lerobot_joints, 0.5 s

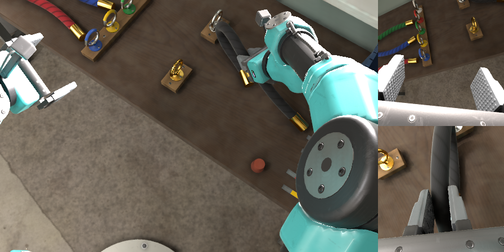R joints -5 50 84 32 26 98, 743 -110 880, 36 56 -75, 83 -55 0, 23. L joints -10 8 140 21 -22 110, 495 232 1048, 81 -21 -55, -49 -75 -44, 94. Camera 276 -120 1623, 32 11 -94, 34 -94 1
{"right_j1.pos": -5.2, "right_j2.pos": 50.0, "right_j3.pos": 84.4, "right_j4.pos": 32.1, "right_j5.pos": 25.8, "right_j6.pos": 98.1, "right_grip.pos": 24, "left_j1.pos": -10.2, "left_j2.pos": 7.7, "left_j3.pos": 139.5, "left_j4.pos": 21.5, "left_j5.pos": -22.2, "left_j6.pos": 109.7, "left_grip.pos": 100}

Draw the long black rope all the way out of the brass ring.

{"right_j1.pos": -4.5, "right_j2.pos": 56.4, "right_j3.pos": 85.5, "right_j4.pos": 40.6, "right_j5.pos": 22.2, "right_j6.pos": 85.3, "right_grip.pos": 14, "left_j1.pos": -10.2, "left_j2.pos": 7.7, "left_j3.pos": 139.5, "left_j4.pos": 21.4, "left_j5.pos": -22.2, "left_j6.pos": 109.7, "left_grip.pos": 100}
